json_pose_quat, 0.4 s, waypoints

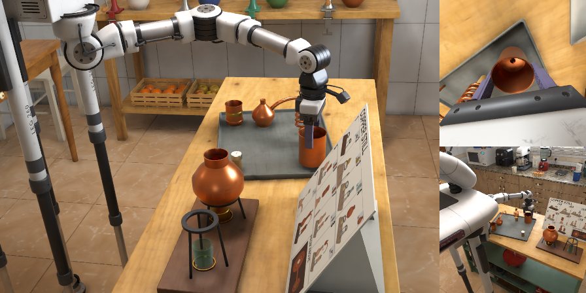R 868 88 910, 0 0 -100, -1 -100 0, 75. Base. Camera 1115 -1192 1592, -33 81 -48, 94 34 -6
{"arm": {"position": [0.868, 0.088, 0.910], "rotation": [0.001, -1.000, 0.003, -0.001], "gripper": 0.075}, "base": [0.000, 0.000, 0.000]}

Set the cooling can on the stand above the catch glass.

{"arm": {"position": [0.875, 0.069, 0.960], "rotation": [-0.005, -1.000, 0.002, 0.003], "gripper": 0.067}}
